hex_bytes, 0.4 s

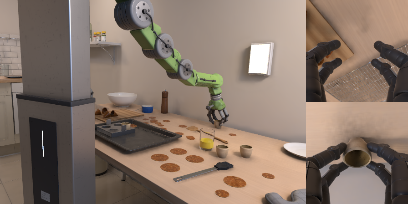R 400 333 1337, 22 95 20, -65 0 76, 31, tips 19 -24 146, 18 24 146, -18 23 146, -18 -23 146. L -447 253 1488, 0 100 0, -99 0 -12, 56, tips 18 36 146, 18 -36 147, -18 -36 147, -18 36 147. Base. Camera 372, 1 17 99, 100 -3 0

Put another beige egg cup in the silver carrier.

8008067EC800800800DE68008008008007E67FC8008008008008008008008008008008008008E2800800800800800800800800800800800800800800800
